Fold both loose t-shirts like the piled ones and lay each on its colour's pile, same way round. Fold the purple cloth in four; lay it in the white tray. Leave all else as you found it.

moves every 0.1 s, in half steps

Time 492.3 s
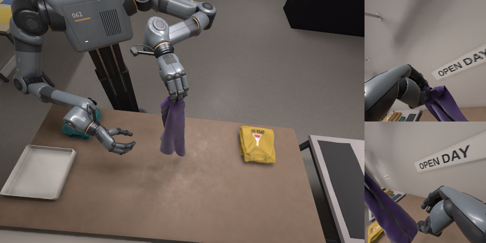C561 R458672323584549525530499404030t517523624i526570625m506570625r485571621e337663386 L503615335523585452463553576000t517455620i525441624m506442623r487446621e534610450

R533478508509512479500 L499500490500490500500
R523484507506508487500 L501498494500492500500
R511492505503504492500
R504498502
hold
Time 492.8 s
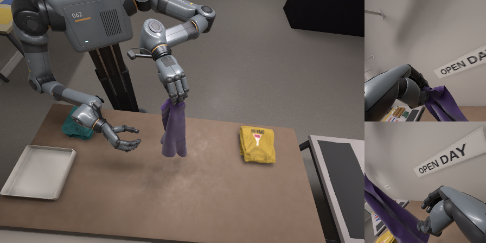C561 R464668324590537521523500403030t517523624i526570625m506570625r485571621e345668393 L503615334526585454458553574000t517455620i525441624m506442623r487446621e533610446

hold
hold
hold
hold
hold
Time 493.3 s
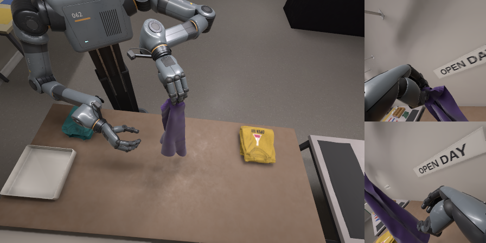C561 R464668324590537521523500403030t517523624i526570625m506570625r485571621e345668393 L503615334526585454458553574000t517455620i525441624m506442623r487446621e533610446

hold
hold
hold
hold
hold
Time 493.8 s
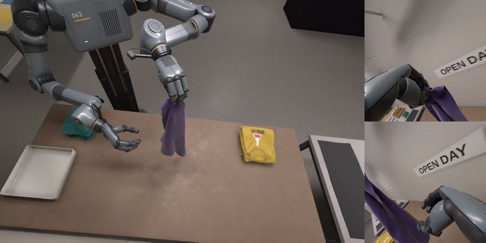C561 R463668324590537521523500403030t517523624i526570625m506570625r485571621e345668393 L503615334526585454458553574000t517455620i525441624m506442623r487446621e533610446

hold
hold
hold
hold
hold
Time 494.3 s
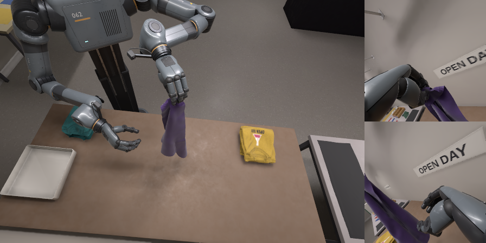C561 R463668324590537521523500403030t517523624i526570625m506570625r485571621e345668393 L503615334526585454458553574000t517455620i525441624m506442623r487446621e533610446

hold
hold
R507482505500502496500t500501500r500499500
R517462508501504492500t500503500i500498500m500498500r500497500
R529446511502506486500t500505499i500497499
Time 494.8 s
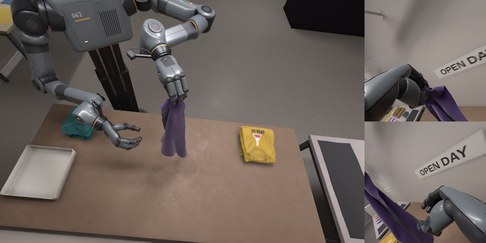C561 R466663325592534520521500402028t517525624i525569625m506569625r485569621e347669394 L503615334526585454458553574000t517455620i525441624m506442623r487446621e533610446

R539436515504508482500t500503500i500497500m500498500r500498500
R543436515504510480500t500503500i500498500r500498500
R543444513504510480500t501507498i500496499m500498499r500498500e557512525
R545454511502510484500t500501500i500499500m500499500e547506510
R547462510502510486500t500505499i500497500m500498500r500499500e544502501 L498500500
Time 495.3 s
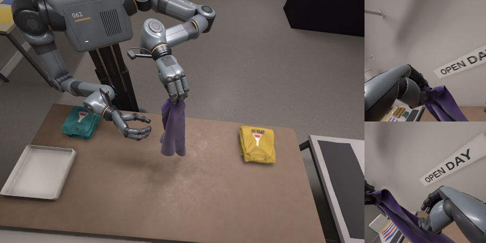C561 R478647328598518512512500401019t517530623i525565624m506567624r486566621e362673400 L503615334526585454458553574000t517455620i525441624m506442623r487446621e533610446

R549468508501510488500t500498500i500501500m500501500e546500501
R549476508501508490500t500504499i500497499m500498499e546498501
R547484508501506492500t500497501i500501500m500499500e540498499
R543494507500504496500e535496496
R540498505500502498500e527496489
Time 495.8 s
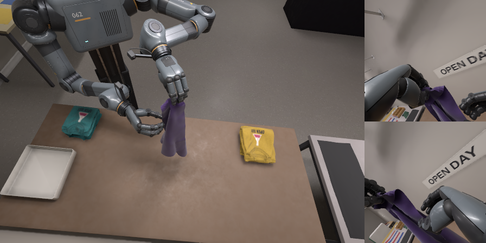C561 R490643329599511506507500400018t517530623i525564624m506565624r486566621e373672399 L503615334526585454458553574000t517455620i525441624m506442623r487446621e533610446

R536500502e522494482
R532502502e516494480
R528502501e514492482
R522502501e510494485
R516500502e506496487
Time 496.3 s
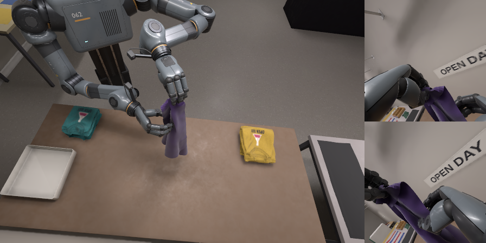C561 R499643330599511506506500400020t517529624i525565624m506565624r486566621e378671394 L503615334526585454458553574000t517455620i525441624m506442623r487446621e533610446

Re503498492
hold
hold
hold
R500500500
